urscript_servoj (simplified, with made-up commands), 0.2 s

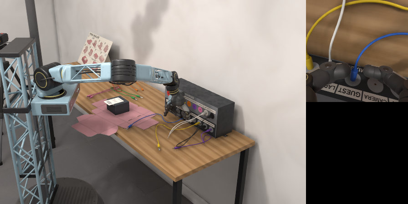R joints 34 75 68 100 -95 57 -63, 817 125 54, 30 4 -95, -64 74 -18, 20, tips 0 -23 158, 30 125 157, 0 21 160, -30 121 161. Torso joints 537. Base. Camera 612 -1929 1112, 1 91 -42, 100 -1 0
servoj([0.5897, 1.3078, 1.1928, 1.7427, -1.6544, 0.9958, -1.1069])
rq_move(221)
set_thumb([0.000, -0.023, 0.158])
set_index([0.030, 0.125, 0.157])
set_middle([0.000, 0.021, 0.160])
set_ring([-0.030, 0.121, 0.161])
set_torso([0.537])
set_base([0.000, 0.000, 0.0000])

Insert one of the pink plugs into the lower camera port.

servoj([0.6212, 1.2762, 1.2259, 1.7970, -1.6391, 1.0177, -1.0916])
rq_move(222)
set_thumb([0.000, -0.022, 0.158])
set_index([0.030, 0.124, 0.157])
set_ring([-0.030, 0.125, 0.157])
set_base([0.000, 0.000, 0.0004])
